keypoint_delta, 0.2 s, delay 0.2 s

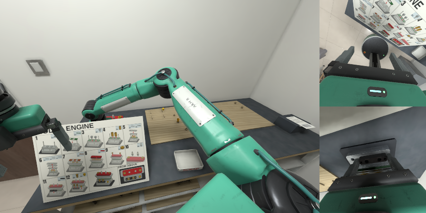R -319 492 455, -2 98 21, -99 0 -11, 85. L -293 240 147, 0 100 0, 85 0 53, 110. Base. Head -32 33. Camera 557, 0 55 84, 100 0 0

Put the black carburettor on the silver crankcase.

R500507500490500500510500502 L500500500500500501500500501 B500500500
